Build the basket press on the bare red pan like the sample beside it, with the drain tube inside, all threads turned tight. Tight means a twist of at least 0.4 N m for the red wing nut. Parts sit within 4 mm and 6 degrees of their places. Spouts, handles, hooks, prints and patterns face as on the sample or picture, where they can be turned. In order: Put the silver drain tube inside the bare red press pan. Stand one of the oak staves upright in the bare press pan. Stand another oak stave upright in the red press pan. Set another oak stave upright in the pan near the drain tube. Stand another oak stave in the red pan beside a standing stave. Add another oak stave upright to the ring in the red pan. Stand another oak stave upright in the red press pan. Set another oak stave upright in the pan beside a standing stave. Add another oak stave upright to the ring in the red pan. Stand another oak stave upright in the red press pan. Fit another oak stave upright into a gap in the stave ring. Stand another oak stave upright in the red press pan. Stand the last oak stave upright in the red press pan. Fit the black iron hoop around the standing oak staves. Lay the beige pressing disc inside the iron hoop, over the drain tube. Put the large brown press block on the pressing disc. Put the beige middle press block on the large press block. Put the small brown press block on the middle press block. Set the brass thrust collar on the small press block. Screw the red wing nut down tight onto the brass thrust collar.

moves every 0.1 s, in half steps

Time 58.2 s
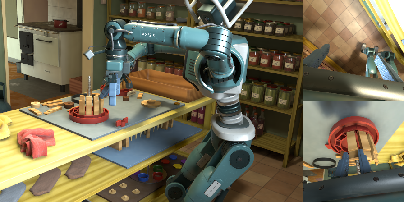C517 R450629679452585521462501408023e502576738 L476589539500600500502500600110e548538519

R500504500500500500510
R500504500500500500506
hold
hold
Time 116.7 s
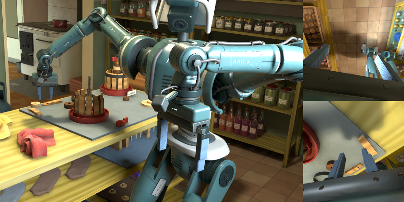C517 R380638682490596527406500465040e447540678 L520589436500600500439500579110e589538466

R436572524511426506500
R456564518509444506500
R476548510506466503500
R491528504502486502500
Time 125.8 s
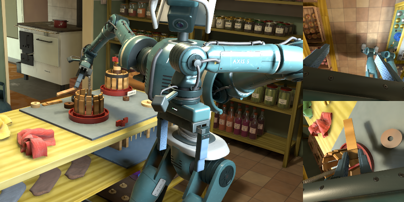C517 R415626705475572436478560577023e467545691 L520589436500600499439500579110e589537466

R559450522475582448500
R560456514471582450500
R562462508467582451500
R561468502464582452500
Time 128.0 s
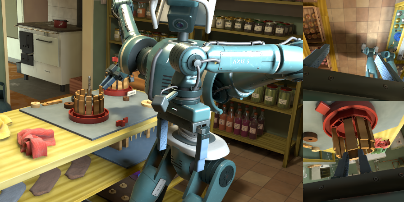C517 R447624695438562452562501422023e471526682 L520589436500600499439500579110e589537466

R500520498
R500524500
R500524500
R500516500
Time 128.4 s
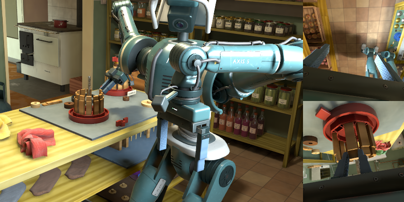C517 R447629695438562452562502422023e471529685 L520589436500600499439500579110e589537466

R500508500
hold
hold
hold
R500502500502500500510
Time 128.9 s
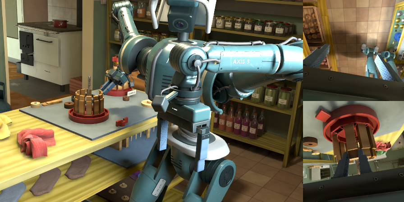C517 R447629695438562452562502422023e471530685 L520589436500600500439500579110e589537466

R500502500502500500506
hold
hold
R502496502
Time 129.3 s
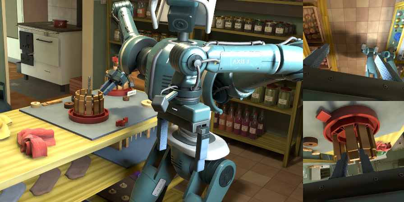C517 R447630695438562452562502422029e471530685 L520589436500600500439500579110e589538466

R507492505
R514480511
R518464514
R516460511
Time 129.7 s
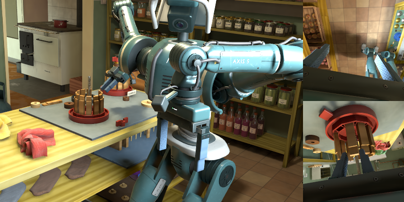C517 R449625697438562453562502422029e472528684 L520589436500600499439500579110e589537466

R509468506
R502482502
hold
hold
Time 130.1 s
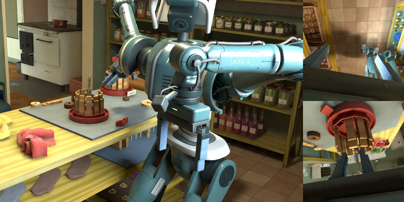C517 R450620698438562453562502422029e473525682 L520589436500600499439500579110e589537466

R500500500
hold
hold
B497499500
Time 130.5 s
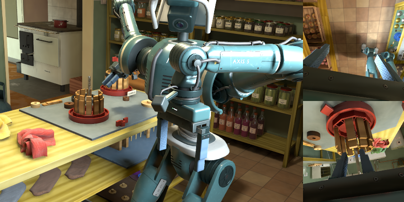C517 R450620698438562452562502422029e473525682 L520589436500600500439500579110e589537466

B486496500
B471492500
B460489499
B455488499
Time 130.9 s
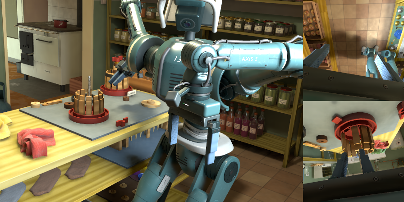C517 R459620709438562453562502422029e480525691 L528589447500600500439500579110e595537475

B458488500
B469491500
B486496500
hold
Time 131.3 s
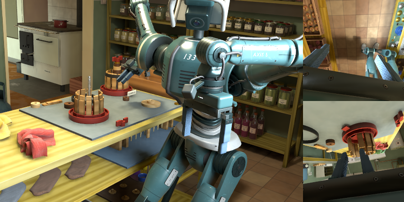C517 R467620719438562452562502422029e488525703 L536589457500600499439501579110e604538487

hold
hold
hold
hold
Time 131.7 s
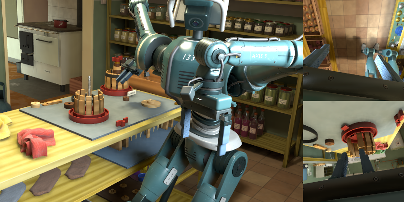C517 R466620718438562452562502422029e488525702 L535589456500600499439500579110e604537486

hold
hold
hold
R491506517505500497500
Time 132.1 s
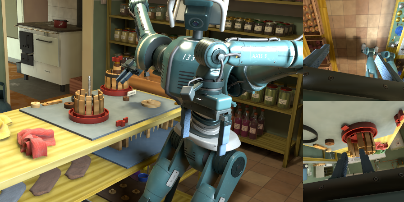C517 R466620718438563453562503422029e488525702 L535589456500600499439500579110e604537486

R477514536507500495511
R452526560512498492500
R426536577516498489500
R407536582516498489500
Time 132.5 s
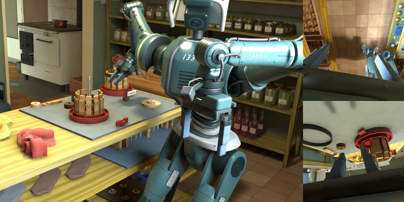C517 R453627733444571458564506423040e482531704 L535589456500600499439500579110e604537486

R393536577516498491500
R385534567514500491500
R377534555514500491500
R372532540516498491500
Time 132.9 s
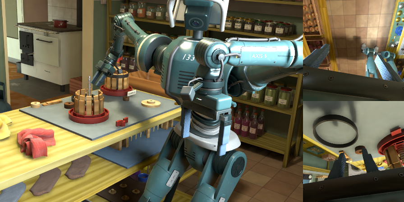C517 R427634746450579465566508425040e471545706 L535589456500600500439500579110e604537486

R371532526516498491500
R373530504516498491500
R377530482516498489500
R396526468516498489500
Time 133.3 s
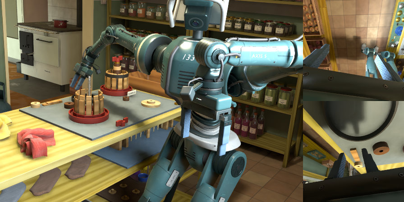C517 R400641745459587474568511428040e462559705 L535589456500600499439500579110e604537486

R415524457516498491500
R428526451514498492500
R441532448512498492500
R459530459509498494500
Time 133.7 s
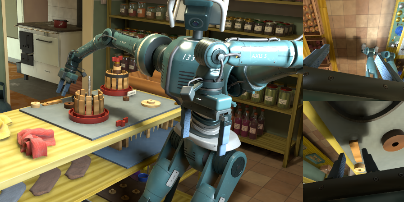C517 R386647735465592482570513430040e458564702 L535589456500600499439501579110e604537486

R478524477507498497500
R491514492
R498506498500500500500
hold
R500500500
hold
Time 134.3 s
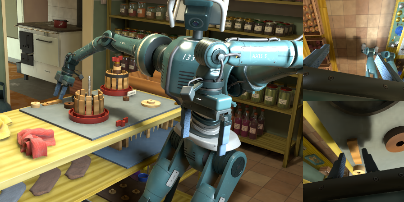C517 R384650733466593484571514430040e457567702 L535589456500600499439500579110e604537486

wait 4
R498500498
hold
R498500500
hold
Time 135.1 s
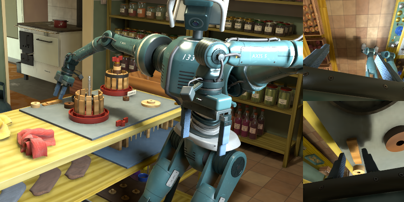C517 R384650733466593484571514430040e457567702 L535589456500600499439500579110e604537486

hold
R502510502
R504520503500500498500
R502526502
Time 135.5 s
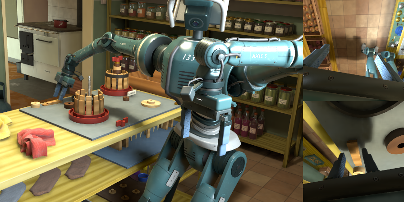C517 R384652733467593484571513430040e458569702 L535589456500600500439500579110e604537486

R502524502
R500516500
R500506500
hold
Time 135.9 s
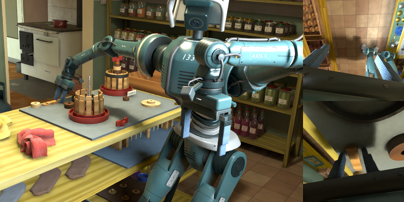C517 R384656734467593484571513430040e458573702 L535589456500600499439500579110e604537486

hold
hold
R500500500500502500460
hold
R500500500500500500500
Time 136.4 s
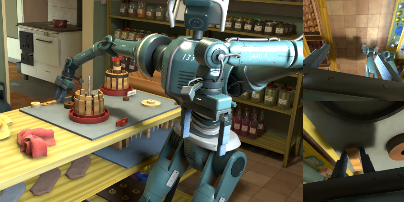C517 R384656734467593484570513430031e458573702 L535589456500600499439500579110e604537486

hold
hold
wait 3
R500494500
R499482496498498500500
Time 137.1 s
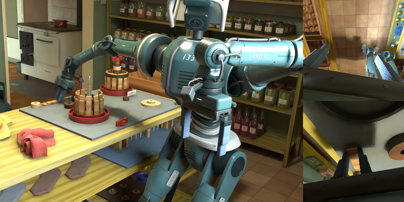C517 R384655733467593484570513430023e458572702 L535589456500600499439500579110e604538486

R497456485499488496500
R498440467498476491500
R500458435494462489500
R503490411491454486500
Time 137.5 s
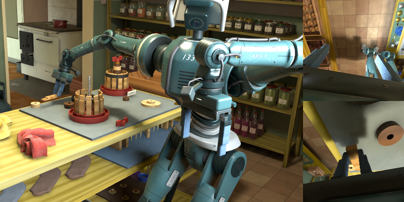C517 R384646725476594477582507443023e457567702 L535589456500600499439500579110e604537486

R506524405492456488500
R511544414493462493500
R510542441494474497500
R506532471498486500500
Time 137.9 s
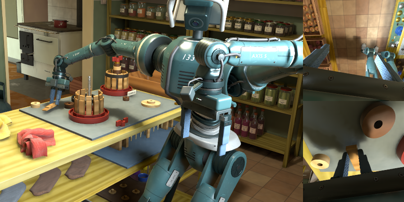C517 R386653708490594467595499468023e457573702 L535589456500600499439500579110e604537486

R504520489
R503510496
hold
hold
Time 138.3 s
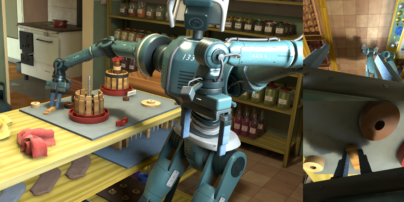C517 R386655706491594467596499471023e457574702 L535589456500600499439500579110e604537486

R500502502498500500517
hold
hold
hold
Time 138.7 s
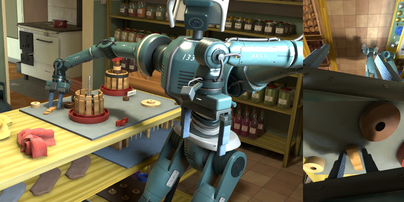C517 R386656707491594466596499471040e457576701 L535589456500600499439500579110e604537486

hold
hold
R500494500
R500486500
R496478499502500500500
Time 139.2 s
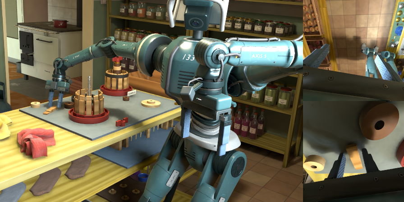C517 R386654707491594466596499471040e457574702 L535589456500600499439500579110e604537486

R492470500506500499500
R484472499509500498500
R474480499513500496500
R470492496518500493500
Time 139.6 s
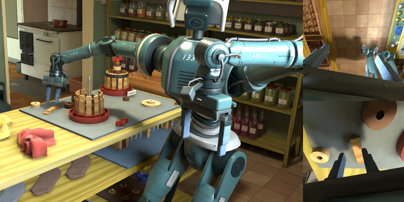C517 R383649706492596473596499471040e456575701 L535589456500600499439500579110e604537486

R467494492520500494500
R465490483524500492500
R463486472533500490500
R460484464539500489500
